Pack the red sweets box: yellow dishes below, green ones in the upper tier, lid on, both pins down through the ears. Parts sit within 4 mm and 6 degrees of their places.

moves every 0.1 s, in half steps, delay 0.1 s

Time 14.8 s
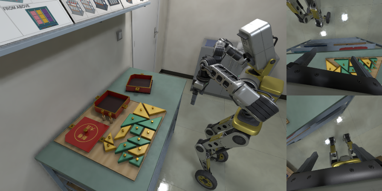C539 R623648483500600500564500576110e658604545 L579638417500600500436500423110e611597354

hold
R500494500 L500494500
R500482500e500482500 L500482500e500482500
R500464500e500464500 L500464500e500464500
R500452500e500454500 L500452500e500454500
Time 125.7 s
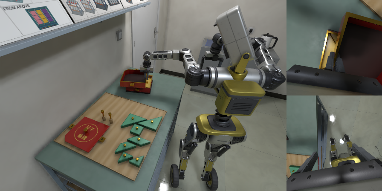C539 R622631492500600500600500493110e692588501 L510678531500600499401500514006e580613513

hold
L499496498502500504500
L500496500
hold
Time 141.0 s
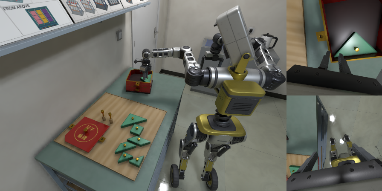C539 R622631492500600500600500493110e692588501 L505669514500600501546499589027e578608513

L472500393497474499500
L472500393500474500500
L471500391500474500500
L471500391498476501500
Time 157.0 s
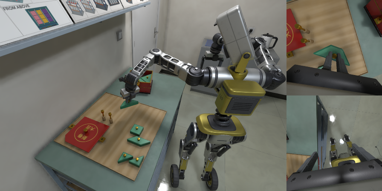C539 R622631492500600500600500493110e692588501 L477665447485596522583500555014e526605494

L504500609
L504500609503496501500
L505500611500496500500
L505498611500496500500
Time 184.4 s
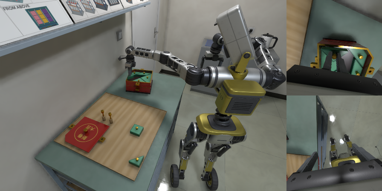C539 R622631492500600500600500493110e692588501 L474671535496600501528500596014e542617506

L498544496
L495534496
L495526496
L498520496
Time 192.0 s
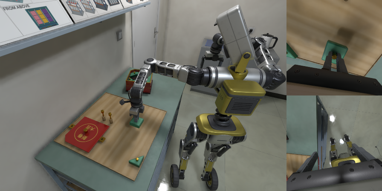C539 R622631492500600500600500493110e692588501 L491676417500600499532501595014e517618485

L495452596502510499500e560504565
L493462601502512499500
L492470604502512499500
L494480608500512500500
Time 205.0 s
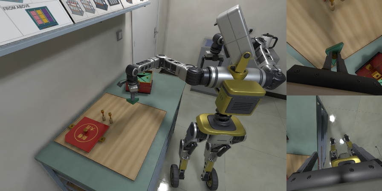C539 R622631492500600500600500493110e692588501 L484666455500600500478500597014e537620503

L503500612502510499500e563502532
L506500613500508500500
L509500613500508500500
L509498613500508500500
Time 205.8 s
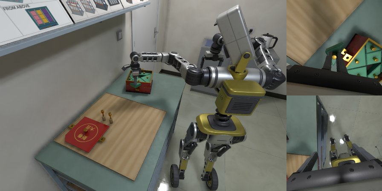C539 R622631492500600500600500493110e692588501 L488666503500600500490500599014e559618512

L517500609500508500500
L518500610502508499500
L520500609502508499500
L523500606500508500500
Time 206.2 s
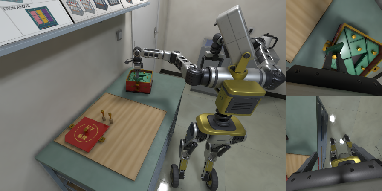C539 R622631492500600500600500493110e692588501 L492666526500600499496501600014e562617512

L523500603501508502500
L522498597503508501500
L518498585502508499500
L514500560
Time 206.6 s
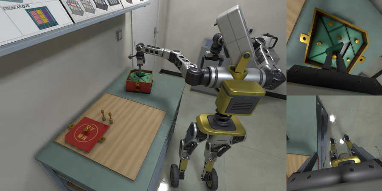C539 R622631492500600500600500493110e692588501 L497666547500600499502501600014e559615512

L508500536
L502500517
hold
L500500500500502500500
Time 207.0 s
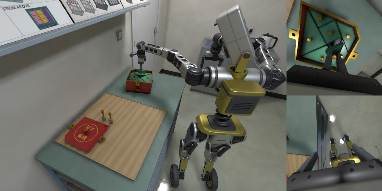C539 R622631492500600500600500493110e692588501 L498666552500600500502500600014e557615511

hold
hold
L495508498
L492516498
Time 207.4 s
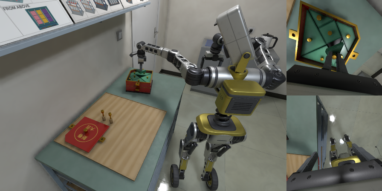C539 R622631492500600500600500493110e692588501 L497666552500600500503500600014e557615511

L494522497
L497526499
L500534500
L500542500
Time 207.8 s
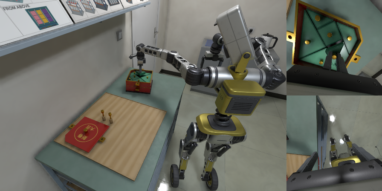C539 R622631492500600500600500493110e692588501 L497672552500600499503501600014e556618511

L500540500
L500532500
L500524500
L500518500
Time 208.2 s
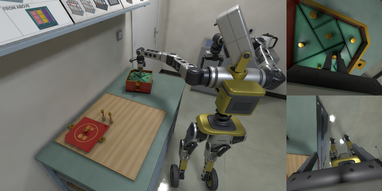C539 R622631492500600500600500493110e692588501 L497680552500600500503500600014e556622511

L500510500
L500504500
hold
hold
L500500500
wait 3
L500500500500500500510
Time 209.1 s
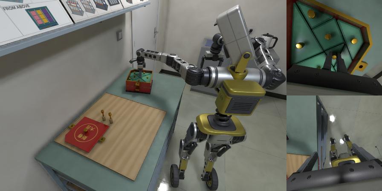C539 R622631492500600500600500493110e692588501 L497680552500600500503500600014e556622511

L500500500500500500507
hold
hold
L500496500
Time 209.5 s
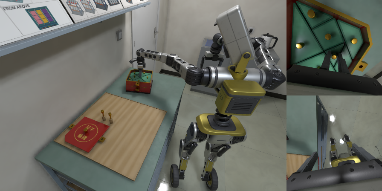C539 R622631492500600500600500493110e692588501 L497681552500600500503500600021e556622511

L500484500
L500472500
L500466500
L499470498501500502503
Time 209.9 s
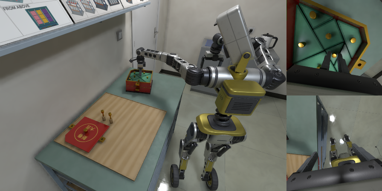C539 R622631492500600500600500493110e692588501 L497677552500600500503500600021e556620511

L498482496
L492492484501498502508
L475496461500496504500
L459498436500494509508
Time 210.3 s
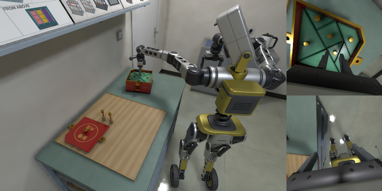C539 R622631492500600500600500493110e692588501 L495673549499600500502500600032e558619511

L448500415499494512500
L441500402498494513503
L437500400499494514500
L438500401499492514500
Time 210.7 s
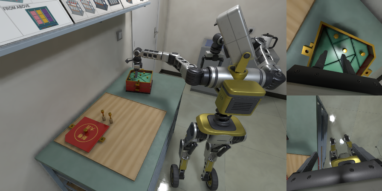C539 R622631492500600500600500493110e692588501 L484673531490600500498500600043e558621511

L438500401499492514500
L437500400499492514500
L438500402498492513500
L438500402498492513500
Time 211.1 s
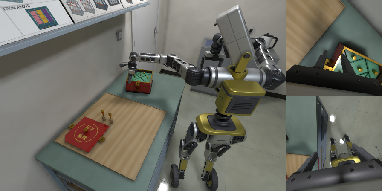C539 R622631492500600500600500493110e692588501 L470673509480598499492500600043e552623509

L439500399499494514500
L439498399499494514500e452516478
L438498402499492514500e450516475
L438498402498492513500e448512471
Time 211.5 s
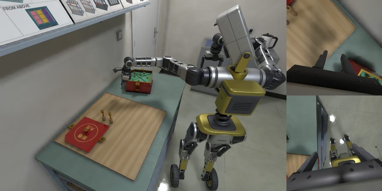C539 R622631492500600500600500493110e692588501 L457672488471596496487500599043e542626505

L440498401498492513500e446510467
L440498401497492515500
L440498401497492515500
L440500401498494513500
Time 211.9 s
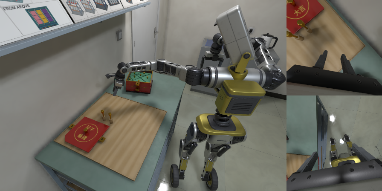C539 R622631492500600500600500493110e692588501 L444672467461592493481500598043e531628497

L439498399498494513500
L439498399496492514500
L440498401496492514500
L438498401497492515500
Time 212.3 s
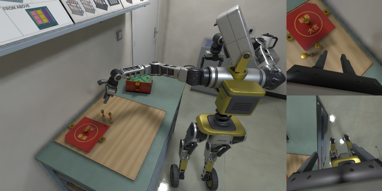C539 R622631492500600500600500493110e692588501 L431672445454588488476500597043e518628485

L440498401497492515500
L440504401496492514500
L440512401496494514500
L444522403496494514500
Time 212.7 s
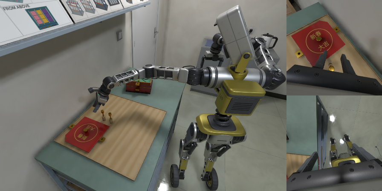C539 R622631492500600500600500493110e692588501 L418672424446583483471500596043e508626469

L449534409495492512500
L455540424496494509500
L468536449498496508500e481472426
L479524473e489474445
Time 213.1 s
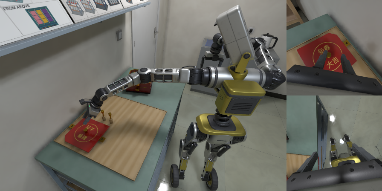C539 R622631492500600500600500493110e692588501 L408679406441578479467500594043e502621451

L492512493499500503500e492486472
Le497498495
hold
hold
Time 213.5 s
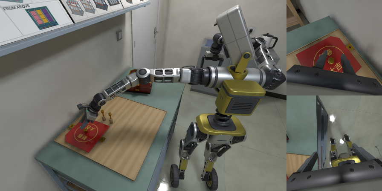C539 R622631492500600500600500493110e692588501 L406681403439576478466500594043e501619448

L504516500
L511532499500498500500
L511540499
L506540499
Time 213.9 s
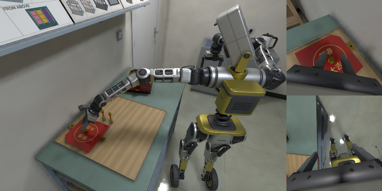C539 R622631492500600500600500493110e692588501 L408686403439576478465500594043e501619447

L502538499
L502540499
L500534500
L500526500
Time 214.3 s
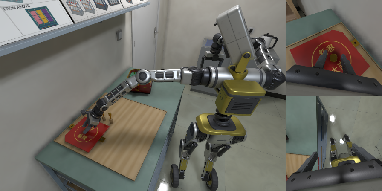C539 R622631492500600500600500493110e692588501 L408694403439576478465500594043e501618437

L500514500
hold
hold
L500500500500500500460
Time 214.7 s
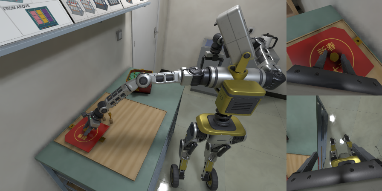C539 R622631492500600500600500493110e692588501 L408697403439576477465500594043e501619435

L500500500500500500460
L500500500500500500468
hold
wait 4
L500480500
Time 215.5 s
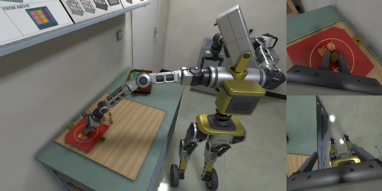C539 R622631492500600500600500493110e692588501 L408697403439576477465500594025e501619435

L502462499
L502446499500500500500
L500436500e503500560
L498430501e504496550
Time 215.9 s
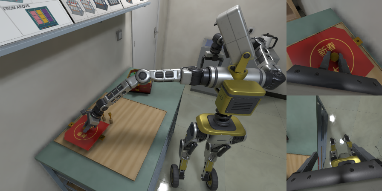C539 R621631492500600500600500493110e692587501 L409689403440577478465500594025e501618446

L499428503e504496541
L503426505e506496540
L515432519498506501500e510500553
L528444539498512501500e517500570
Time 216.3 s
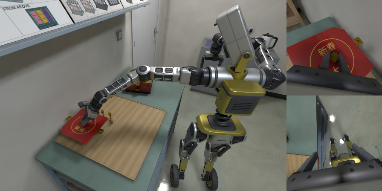C539 R621631492500600500600500493110e692587501 L409674404440577478466500594025e502617456

L543456563498518501500
L557466581500524500500
L562478587500526500500
L563490589500526500500
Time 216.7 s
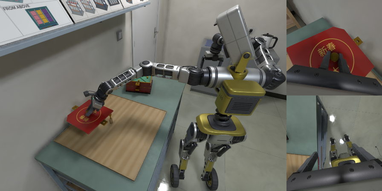C539 R621631492500600500600500493110e692588501 L419665419437577488481500598025e510616475

L563498589500524500500
L565502588500524500500
L565502588500526500500
L565502588499526498500
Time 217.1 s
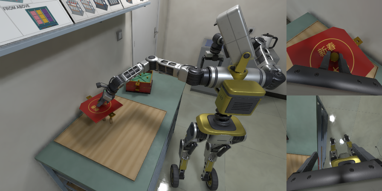C539 R621631492500600500600500493110e692588501 L432665438435576500499500600025e521615490

L565502588499526498500
L565502588499526498500
L565502588502526499500
L566502589502524499500
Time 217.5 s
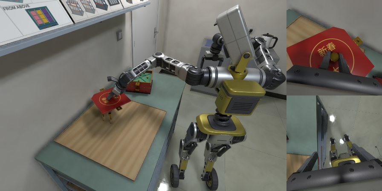C539 R621631492500600500600500493110e692588501 L446664457436576512519500598025e534615501

L566504589499524498500
L566502589499526498500
L565502588500526500500
L565500588500526500500
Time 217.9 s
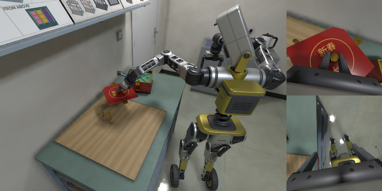C539 R621631492500600500600500493110e692588501 L459665476440576523537500593025e550615509

L565500588499526498500
L565500588502526499500e573490518
L565500588502526499500e573492513
L565498588500526500500e574492508
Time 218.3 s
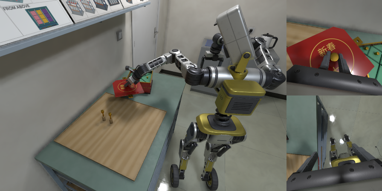C539 R621631492500600500600500493110e692588501 L473665495445576535554500584025e566614513

L565498588500526500500e573496504
L565498588500526500500e568496500
L564498586500526500500e566494496
L562498587500524500500e562496494
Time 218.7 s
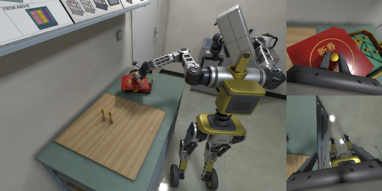C539 R621631492500600500600500493110e692587501 L487665514453576544569500572025e582613513

L560498582500524500500e553496492
L552496572502522499500e546494493
L538498550502516499500e531496495
L522498529500508500500
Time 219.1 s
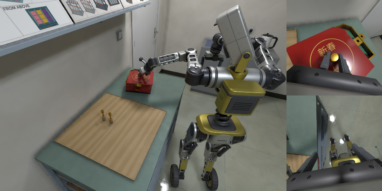C539 R622631492500600500600500493110e692588501 L499665530461576552580500560025e591612512

L511498512500504500500
hold
hold
L499498498
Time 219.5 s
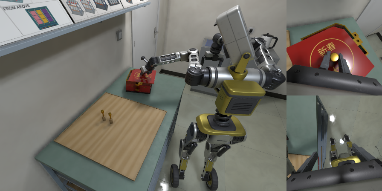C539 R622631492500600500600500493110e692588501 L501665532463577553582500558025e592612512

hold
hold
L494500510501500502500
L486500525
L481502540504498503500
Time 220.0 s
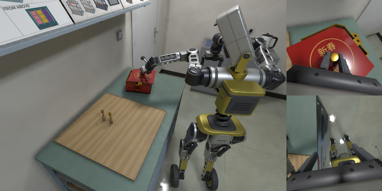C539 R622631492500600500600500493110e692588501 L499666535462576553581500558025e591613512

L477500546
L478500544504498503500
L483500536
L491500521502500504500
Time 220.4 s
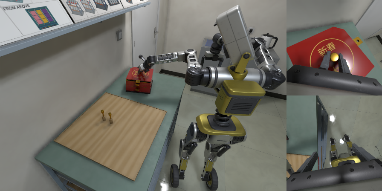C539 R621631492500600500600500493110e692588501 L495666544461575554581500559025e588614513

L497500506501500502500
L500500500
L500502500
L500508500
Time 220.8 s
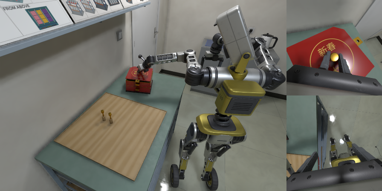C539 R622631492500600500600500493110e692588501 L494667545460574554581500559025e587615513

L502510499e500500500
L504506495
L505500493
L504500495
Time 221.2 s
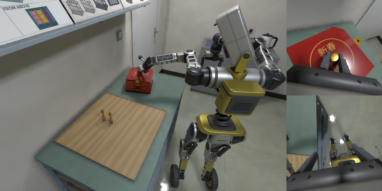C539 R621631492500600500600500493110e692588501 L495669545460574554581500559025e588615513

L501502497
L499504498497500499500
L499506498496500497500
L497506499496500497500
